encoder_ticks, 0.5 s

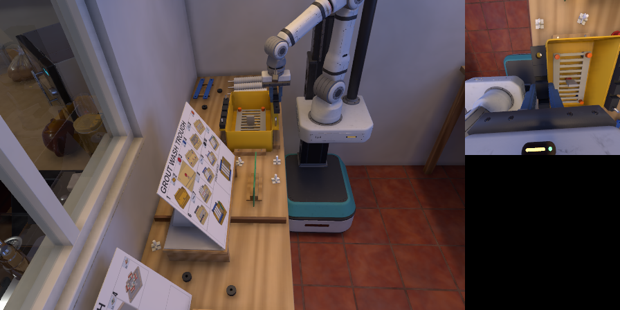R joints 54 -12 125 0 67 123, 241 -251 214, 0 1 -100, 4 -100 -1, 23. Torso joints 360. Base. Camera 1406 -283 964, -73 -11 -67, -8 99 -8
2663,1916,3470,2048,2810,3453,23,360,0,0,2048

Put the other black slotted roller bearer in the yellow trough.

2671,1929,3500,2041,2768,3471,0,360,0,0,2048
